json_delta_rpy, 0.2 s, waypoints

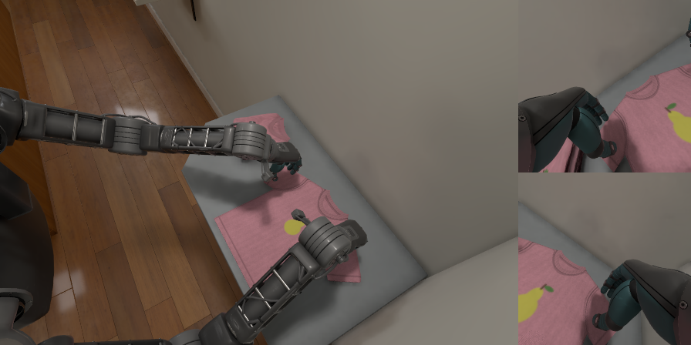R 642 -271 86, -1 -1 -100, 100 1 -1, 40, tips 15 19 125, 21 74 125, 4 75 125, -12 75 122. L 633 -29 89, 0 0 -100, -100 0 0, 40, tips 15 -19 125, 21 -74 125, 4 -75 125, -12 -75 122. Base. Camera 332 -381 816, 28 45 -85, 87 -49 2

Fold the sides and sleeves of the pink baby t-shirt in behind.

{"right": {"position": {"x": 25.8, "y": 1.4, "z": -13.4}, "rotation": {"roll": 0.0, "pitch": -0.2, "yaw": 0.0}, "thumb": {"thumb_x": -0.5, "thumb_y": -0.4, "thumb_z": 0.5}, "index": {"index_x": 0.0, "index_y": 0.2, "index_z": 0.0}, "middle": {"middle_x": 0.0, "middle_y": 0.2, "middle_z": 0.0}, "ring": {"ring_x": 0.0, "ring_y": -0.1, "ring_z": 0.0}}, "left": {"position": {"x": 28.3, "y": -7.5, "z": -13.1}, "rotation": {"roll": -0.2, "pitch": -0.2, "yaw": -0.1}, "thumb": {"thumb_x": 0.1, "thumb_y": 0.3, "thumb_z": 0.0}, "index": {"index_x": 0.0, "index_y": 0.1, "index_z": 0.4}, "middle": {"middle_x": 0.0, "middle_y": 0.5, "middle_z": 0.6}}}
